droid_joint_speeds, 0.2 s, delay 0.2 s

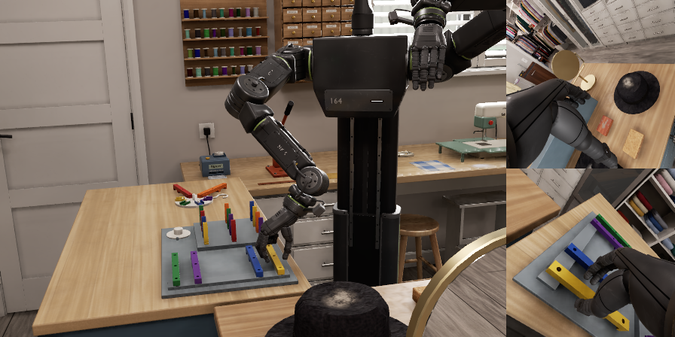R joints 80 12 -126 77 60 -78 142, 537 -130 38, 0 0 -100, 48 -88 0, 30, tips 13 18 105, 20 61 106, 5 61 105, -8 34 56, -18 33 50. L joints 134 47 -116 107 88 -68 60, 538 185 453, 0 0 -100, -100 0 0, 81, tips 13 10 103, 18 -89 104, 3 -90 105, -11 -90 102, -24 -88 86. Torso joints 930. Base. Camera 1670 229 557, -91 -33 -24, -33 94 -4

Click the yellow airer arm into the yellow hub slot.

[-0.01, 0.00, 0.00, 0.00, -0.01, 0.00, 0.01, 0.62, 0.000, 0.000, 0.000, 0.000, 0.000, 0.000, 0.000, 0.000, 0.000, 0.000, 0.000, 0.000, 0.000, 0.000, 0.000, 0.00, 0.00, 0.00, 0.00, 0.00, 0.00, 0.00, 0.00, 0.000, 0.000, 0.000, 0.000, 0.000, 0.000, 0.000, 0.000, 0.000, 0.000, 0.000, 0.000, 0.000, 0.000, 0.000, 0.000, 0.000, 0.000, 0.00]
